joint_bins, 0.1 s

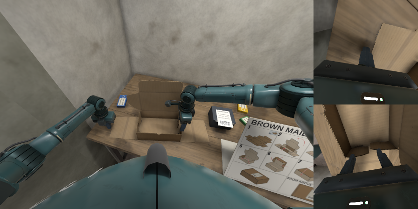R joints 78 30 -107 87 82 -67 -28, 461 -132 86, -3 1 -100, 100 -1 -3, 63. L joints 34 33 -43 73 46 -84 21, 488 287 12, 0 0 -100, -3 -100 0, 0. Torso joints 505. Base. Head 0 48. Camera 105 0 631, 67 0 -74, 0 -100 0

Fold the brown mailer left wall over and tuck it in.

128 128 128 128 128 128 128 146 130 126 127 128 127 127 128 1 128 128 128 128 128 128
